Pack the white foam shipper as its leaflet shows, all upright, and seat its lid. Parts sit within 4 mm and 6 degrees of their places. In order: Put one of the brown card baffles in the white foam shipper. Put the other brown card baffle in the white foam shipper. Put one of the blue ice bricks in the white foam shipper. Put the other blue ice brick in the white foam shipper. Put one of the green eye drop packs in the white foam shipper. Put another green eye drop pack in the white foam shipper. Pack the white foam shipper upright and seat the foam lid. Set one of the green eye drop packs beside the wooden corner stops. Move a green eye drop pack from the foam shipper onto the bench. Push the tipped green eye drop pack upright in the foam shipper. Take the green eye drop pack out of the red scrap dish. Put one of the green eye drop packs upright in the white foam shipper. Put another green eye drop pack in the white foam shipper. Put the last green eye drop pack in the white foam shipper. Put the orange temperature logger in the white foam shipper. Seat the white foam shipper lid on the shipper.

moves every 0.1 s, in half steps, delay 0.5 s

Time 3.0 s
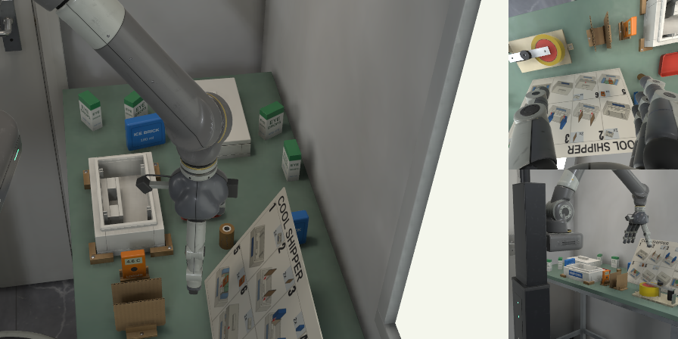C543 R488783502500600500504500600152t500408676i530590678m500590678r470590678e414652524

hold
B498500505
B494500516
B487500532
R498498504 B481499547
B477499558
B475498565
R500500500 B473498569
B473498567
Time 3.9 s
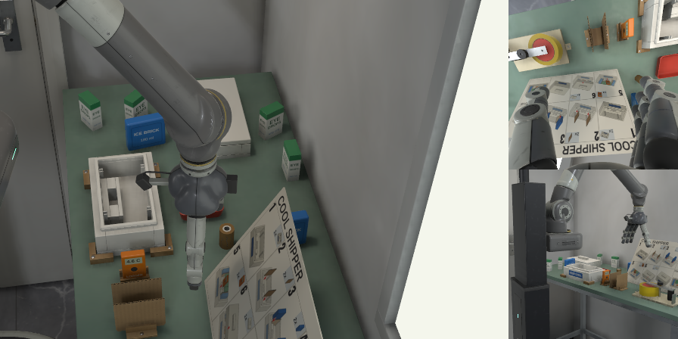C543 R487783506500600500501500600152t500408676i530590678m500590678r470590678e413652525

B474499562
B478499555
B483499544
R502502499 B488499530
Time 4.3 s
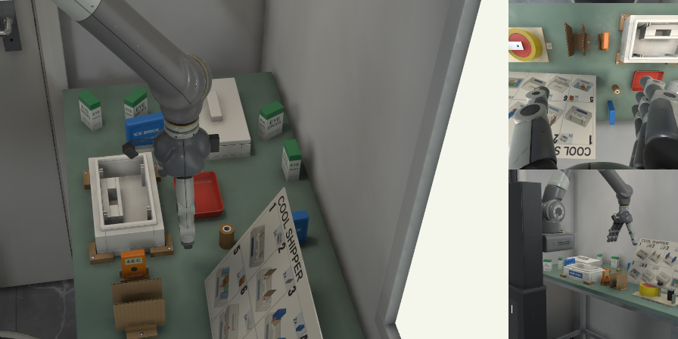C543 R478783531500600500482500598152t500408676i530590678m500590678r470590678e402652534

B494500514
R502500496 B502500510
B512500520
B520500538
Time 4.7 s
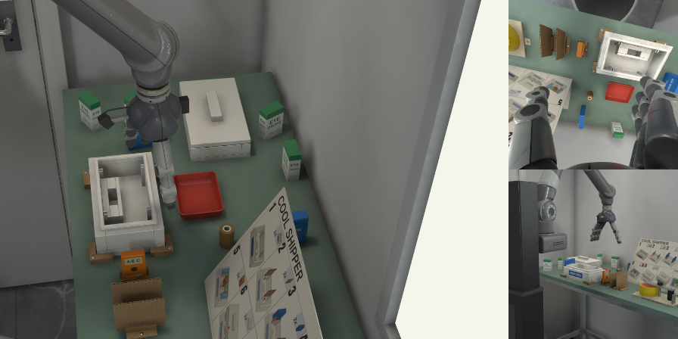C543 R464783552500600500465500594152t500408676i530590678m500590678r470590678e389652542

R502502506 B526501553
B531501562
B533502565
B532502564
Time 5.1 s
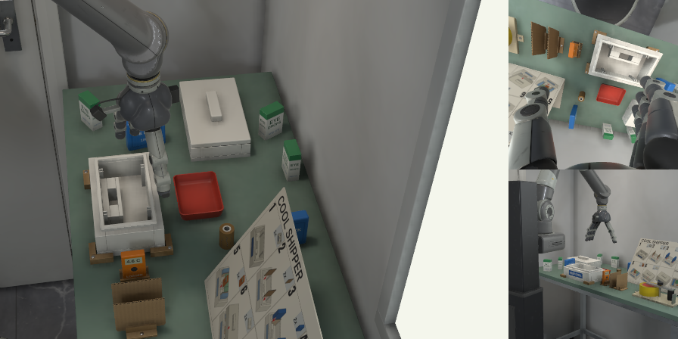C543 R461783557500600500460500592152t500408676i530590678m500590678r470590678e385652544

B528501556
B523501544
B515500530
B507500513
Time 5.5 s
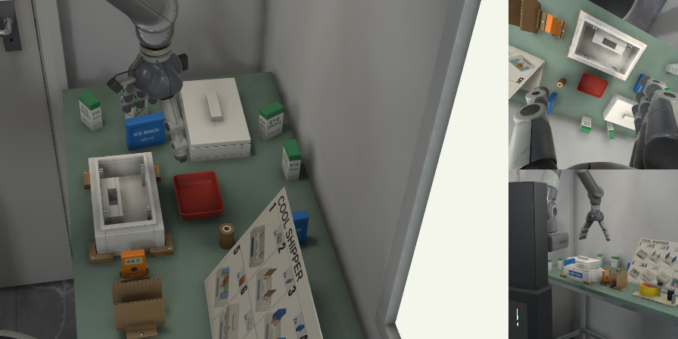C543 R464783583500600500446500584152t500408676i530590678m500590678r470590678e390652556

R499498496
hold
hold
hold
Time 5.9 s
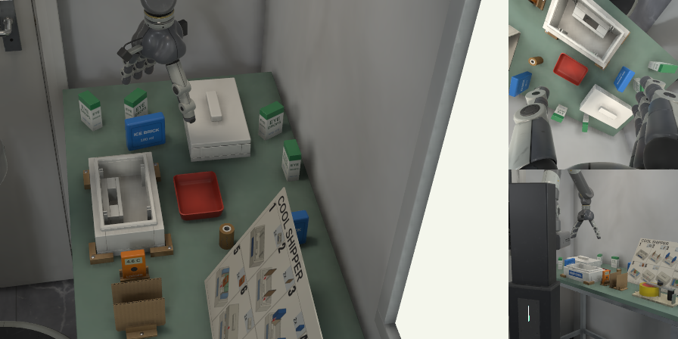C543 R463783609500600500433500574152t500408676i530590678m500590678r470590678e394652572

R500500500
hold
hold
hold
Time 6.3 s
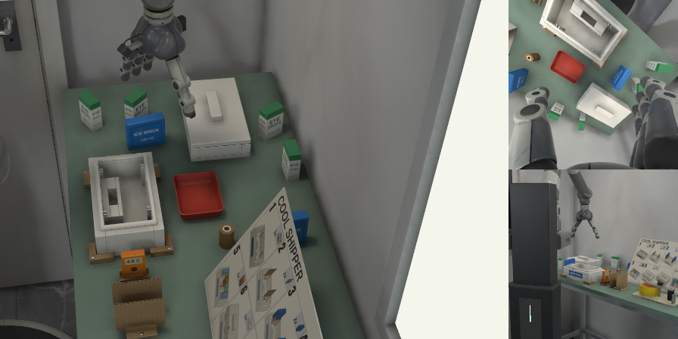C543 R463783610500600500432500573152t500408676i530590678m500590678r470590678e395652574

R498502487500502500500t500504500i500496500m500496500r500496500
R497504471500504500500t500512500i500488500m500488500r500488500
R497506445501510502500
R496510421501514502500t500510499i500490499m500490499r500490499
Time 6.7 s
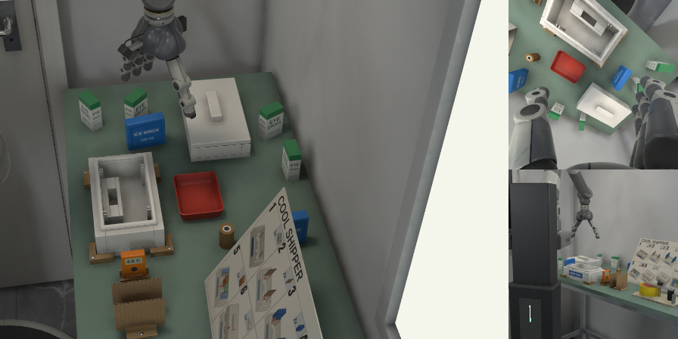C543 R463783610500600500432500574152t500408676i530590678m500590678r470590678e395652573

R494512403504516502500t500508499i500489499m500489499r500489499
R494512396504516502500t500507500i500489500m500489500r500489500
R494514392501516502500t500506500i500488500m500488500r500488500
R495514393501518502500t500507500i500487500m500487500r500487500
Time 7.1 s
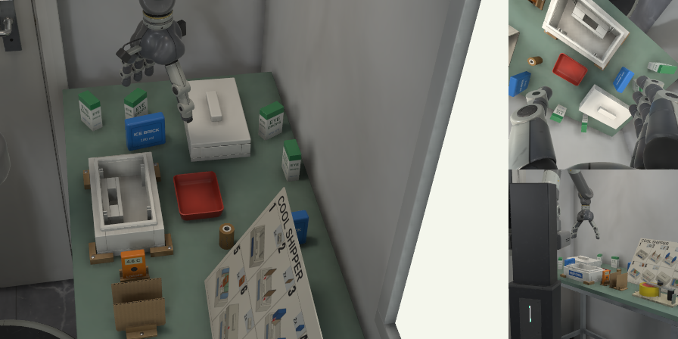C543 R462783606500600500434500575143t500416677i530581679m500581679r470581679e394652572

R495514393501518502500t500507499i500488500m500488500r500488500
R492514393501518502500t500508499i500488500m500488500r500488500
R492514393503518501500t500509499i500488500m500488500r500488500
R493514395503518501500t500510500i500488500m500488500r500488500
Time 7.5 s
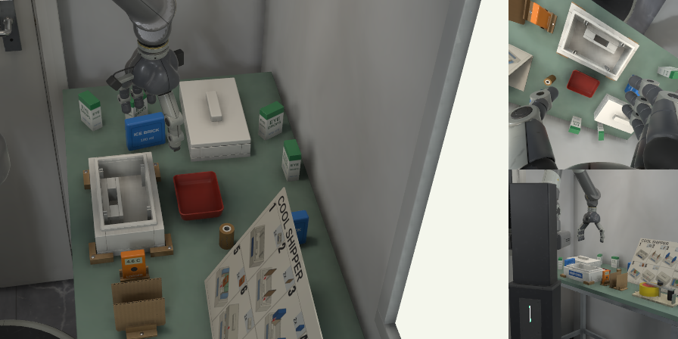C543 R461786584499600503444497583120t500425676i530568678m500568678r470568678e393649564

R494514392501518502500t500511500i500488500m500488500r500488500
R495514393501516502500t500512500i500488500m500488500r500488500
R495514393501516502500t500511500i500488500m500488500r500488500
R493514395501518502500t500512500i500488500m500488500r500488500
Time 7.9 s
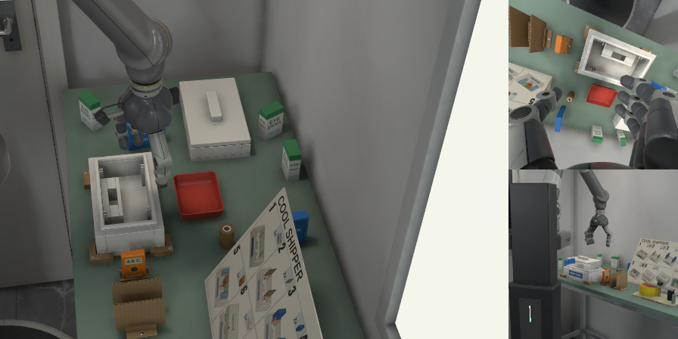C543 R459790561498600505456495589097t500433676i530553678m500553678r470553678e394648557

R495514401501518502500t500512500i500488500m500488500r500488500
R495512412503514501500t500512500i500488500m500488500r500488500e530512480
R495508438500510500500t500512500i500488500m500488500r500488500
R497504463499506498500t500512500i500495500m500495500r500495500
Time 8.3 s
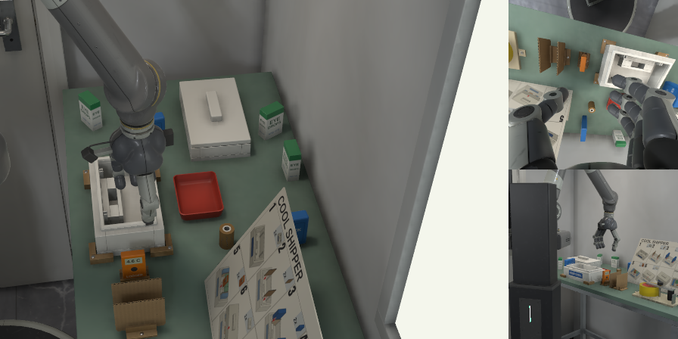C543 R458793537498600508468492594070t500445676i530539678m500539678r470539678e397648551

R498502482t500512500i500495500m500495500r500495500
Rt500512500
R500500500498500501500t500512500
Rt500502499i500498499m500498499r500498499
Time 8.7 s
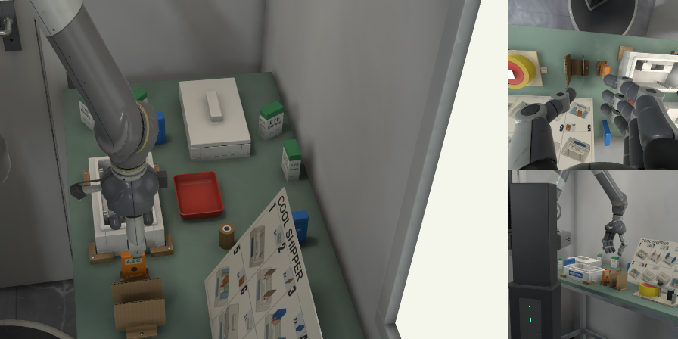C543 R457795517498599510479490597042t500459676i530524678m500524678r470524678e404651545

Rt500509497i500494498m500494498r500494498
R501502502t500502500i500499500m500499500r500499500
R501512502t500509498i500497499m500497499r500497499
R500524500t500516495i500493498m500493498r500493498
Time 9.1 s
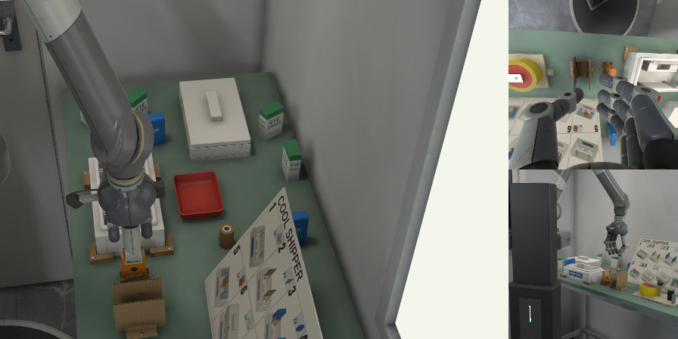C543 R456796513499600510481490598023t500472676i530518678m500518678r470518678e405652543

R498548501t500499501i500502501m500502501r500502501
R498570501t500496503i500505502m500505502r500505502
R499582503i500506502m500506502r500506502e556534458
R501584502500498500500e551536435
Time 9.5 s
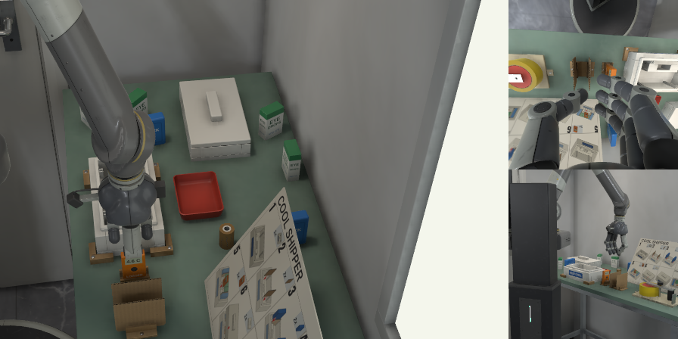C543 R456796513498600509481490598013t500479675i530515677m500515677r470515677e405652544

R499576498e542536437
R498564501501500497500e532532443
R499546503e522524457
R500528500e513516472
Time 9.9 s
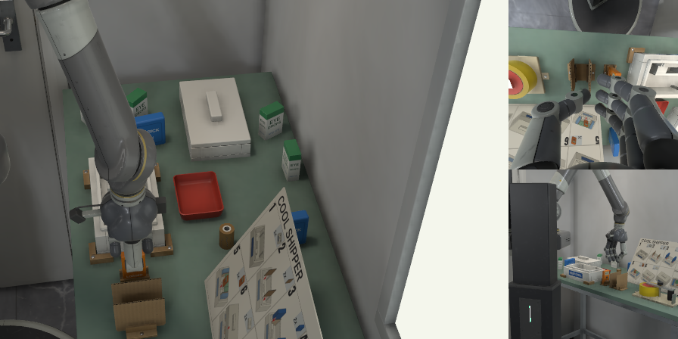C543 R456809514498600509481490598011t500482675i530516678m500516678r470516678e414656542

R500514500e505508485
hold
hold
hold
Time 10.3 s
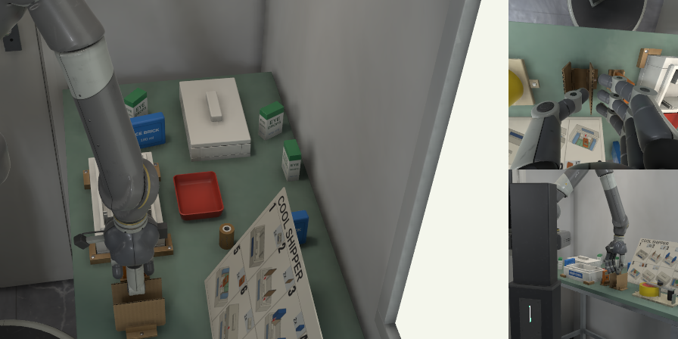C543 R456824514497600510480490598014t500480676i530517678m500517678r470517678e424664530

Rt500506500i500495500m500495500r500495500
hold
Rt500506500i500494500m500494500r500494500
Rt500506500i500494500m500494500r500494500
Rt500506500i500494500m500494500r500494500
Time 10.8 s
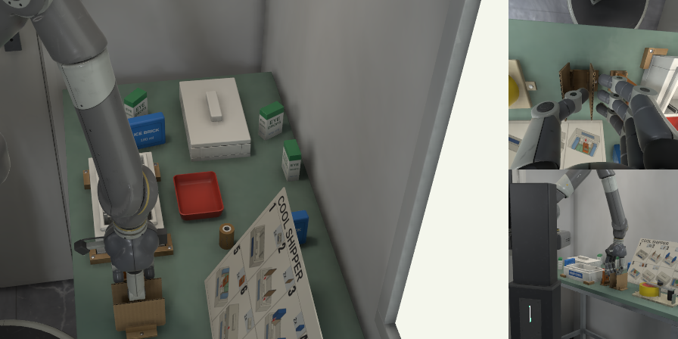C543 R456827514498600509480490598014t500480676i530517678m500517678r470517678e426666526

Rt500503499i500499499m500499499r500499499
R500500500t500506497i500498498m500498498r500498498
Rt500509494i500496497m500496497r500496497
R500494500t500509495
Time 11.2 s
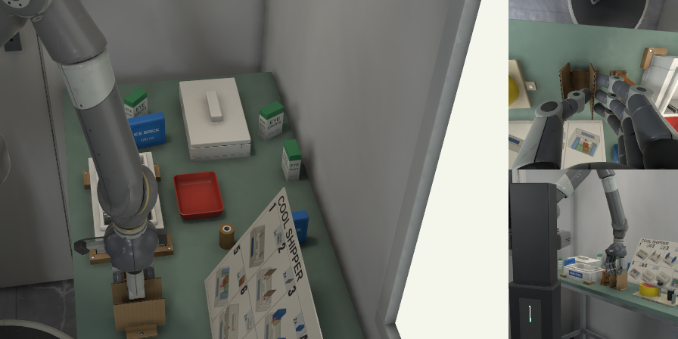C543 R456827514498600509480490598003t500486676i530512678m500512678r470512678e426666526

R500480500t500509496i500495498m500495498r500495498
R500458500
R500434500
R498418511
R494414530
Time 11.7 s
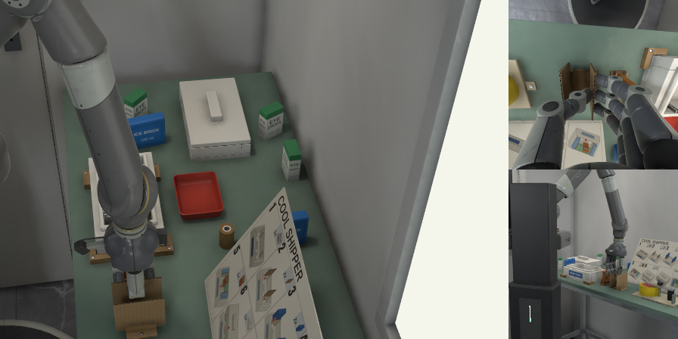C543 R456827514498600510480490598000t500488676i530510678m500510678r470510678e426666526

R489428555
R483452580
R480476597
R477492604
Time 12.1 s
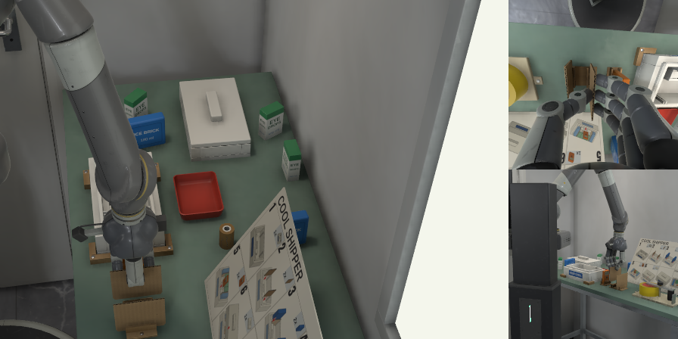C543 R456816514499600509480490598000t500488675i530510678m500510678r470510678e419661530

R477498604
R478500605
R479504600
R481508591
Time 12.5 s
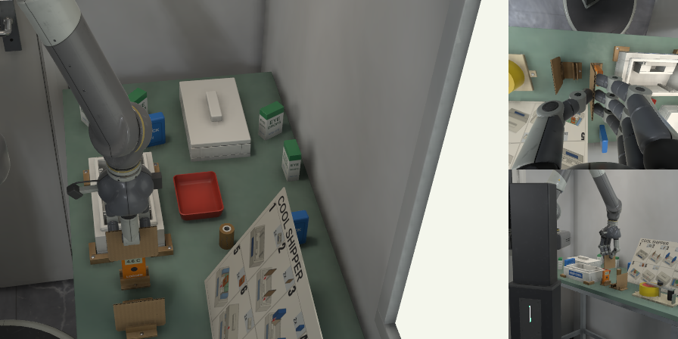C543 R453802528499600509481491598000t500488675i530510678m500510678r470510678e404651539

R486514569
R490520540
R497516517
R499508503
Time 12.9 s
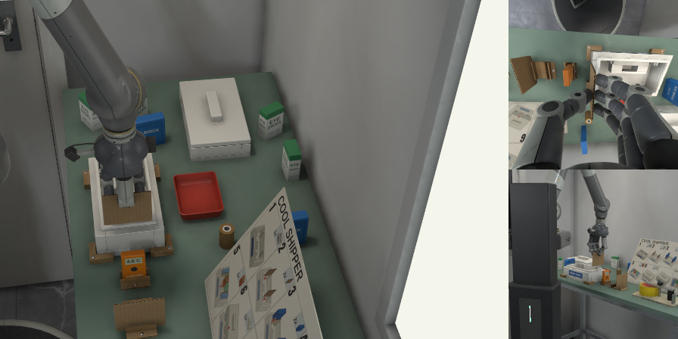C543 R448802551498600509480491598000t500488675i530510678m500510678r470510678e399649547

hold
hold
hold
R502508499
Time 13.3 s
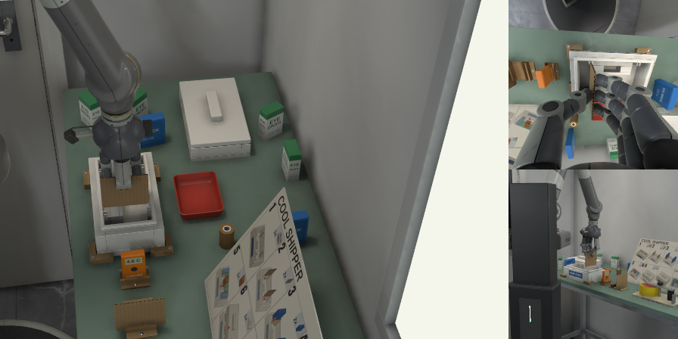C543 R446806564498600509480491598000t500488675i530510678m500510678r470510678e400650552

R501518497
R502524499
R500528500
R500534500502500499500
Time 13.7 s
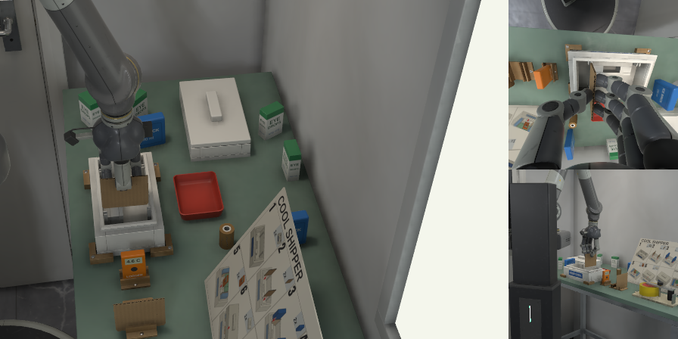C543 R446806564498600509480490598000t500488675i530510678m500510678r470510678e401650552

R500540500
R500544500
R500544500
R499536498
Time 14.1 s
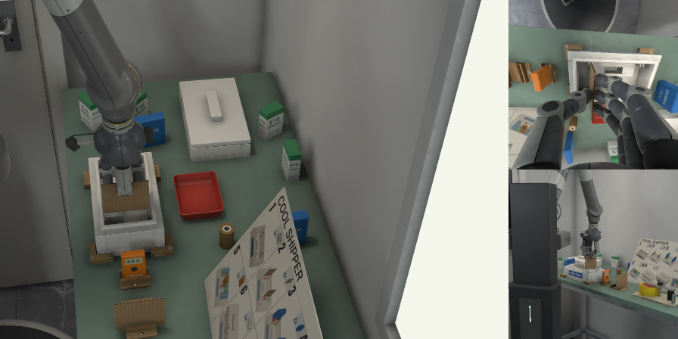C543 R446810564498600509480490598000t500488675i530510678m500510678r470510678e404652553

R498526501
R500512500
hold
R500500500
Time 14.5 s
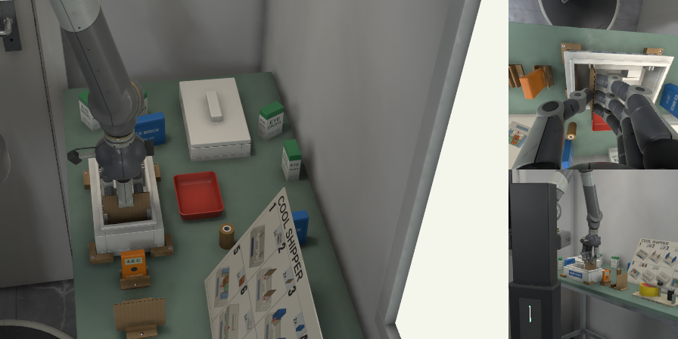C543 R446819564498599510480490598000t500488675i530510678m500510678r470510678e414656552

hold
Rt500507497i500496499m500496499r500496499
Rt500502499i500499500m500499500r500499500
R500498500t500499500i500501500m500501500r500501500
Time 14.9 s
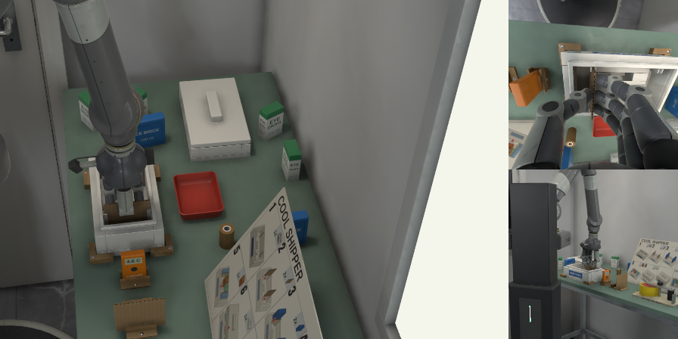C543 R446824564498599510480490598000t500488675i530510678m500510678r470510678e420660551

Rt500498500i500502500m500502500r500502500
R500496500t500497500i500503500m500503500r500503500
R500486500t500496500i500504500m500504500r500504500
R499476498t500495500i500505500m500505500r500505500e474484515
R498462494e459476515
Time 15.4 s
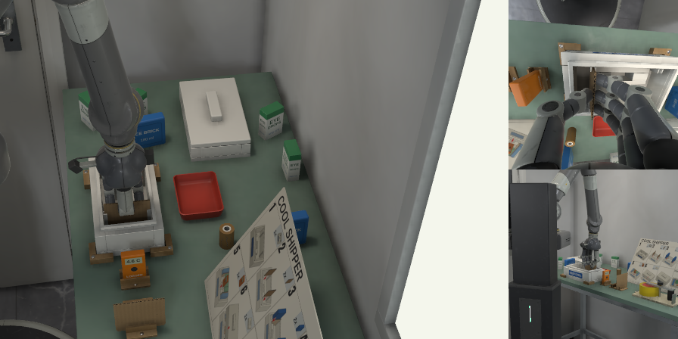C543 R446824564499599510480490598000t500488675i530510678m500510678r470510678e420660551

R503452486t500497500e451470501
R509458458e460478483
R515472432
R521488412
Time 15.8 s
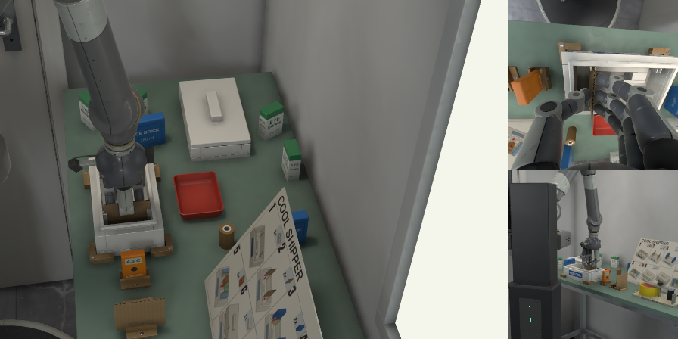C543 R446822564499599510480490598005t500485676i530513678m500513678r470513678e419659551

R521498405498498501500
R520502403
R520500403
R520500403
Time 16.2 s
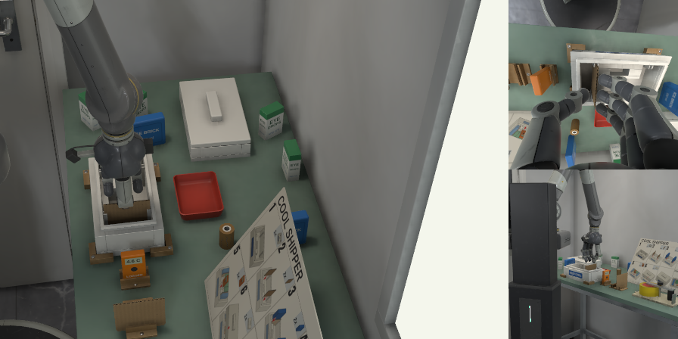C543 R447813559499599510480490597013t500481676i530517678m500517678r470517678e409654551

R520500403
R521502405
R522504406
R519510413
